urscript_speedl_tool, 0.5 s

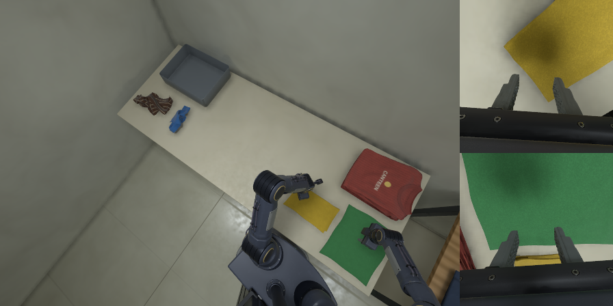R 514 1218 -63, 0 100 0, -58 0 -81, 50. L 227 1246 160, 4 100 -6, 17 -7 -98, 48. Base. Camera 1341, -12 94 31, 99 13 0

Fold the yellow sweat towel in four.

speedl(in_tool([0.119, 0.023, 0.001, 0.00, 0.00, 0.00]), a=5) # right
rq_move(139) # right
speedl(in_tool([-0.013, 0.000, 0.023, -0.04, 0.04, -0.66]), a=5) # left
rq_move(144) # left
set_base([0.000, 0.000, 0.000])
